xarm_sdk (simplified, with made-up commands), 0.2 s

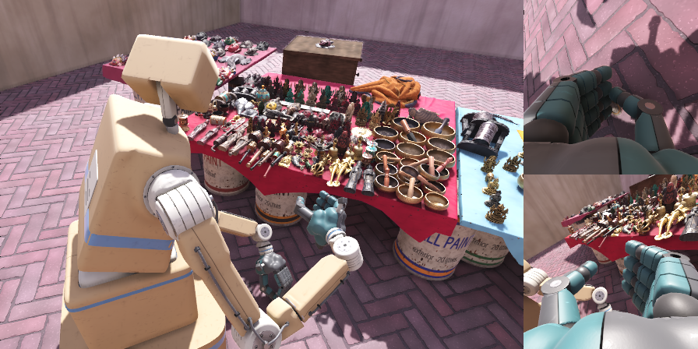R 612 -68 487, 16 98 -14, 92 -19 -35, 49, tips 0 -39 180, 43 36 183, 14 36 183, -14 36 183, -43 36 183. L 498 -104 57, 0 -72 -69, -74 46 -48, 0, tips 0 11 179, 43 -8 183, 14 -8 183, -14 -8 183, -43 -8 183. Camera 80 -767 1207, 35 74 -57, 91 -41 4
right.set_servo_cartesian([612.0, -68.2, 486.5, -111.5, -68.2, 11.0])
right.set_gripper_position(269)
right.move_thumb(0.0, -39.4, 180.1)
right.move_index(42.7, 35.9, 183.4)
right.move_middle(14.2, 35.9, 183.4)
right.move_ring(-14.2, 35.9, 183.4)
right.move_little(-42.7, 35.9, 183.4)
left.set_servo_cartesian([498.3, -103.6, 57.0, -145.3, -32.6, -142.5])
left.set_gripper_position(0)
left.move_thumb(0.0, 10.6, 179.2)
left.move_index(42.7, -8.2, 183.1)
left.move_middle(14.2, -8.3, 183.1)
left.move_ring(-14.2, -8.3, 183.1)
left.move_little(-42.7, -8.2, 183.1)

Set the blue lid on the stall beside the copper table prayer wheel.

right.set_servo_cartesian([612.2, -68.2, 486.3, -111.5, -68.2, 11.1])
right.move_thumb(0.0, -39.7, 180.1)
right.move_index(42.7, 36.0, 183.3)
right.move_middle(14.2, 36.0, 183.3)
right.move_ring(-14.2, 36.0, 183.3)
right.move_little(-42.7, 36.0, 183.3)
left.set_servo_cartesian([493.4, -104.2, 57.4, -145.3, -32.7, -142.5])
left.move_thumb(0.0, 10.0, 179.6)
left.move_index(42.7, -7.9, 183.1)
left.move_middle(14.2, -7.9, 183.1)
left.move_ring(-14.2, -7.9, 183.1)
left.move_little(-42.7, -7.9, 183.1)
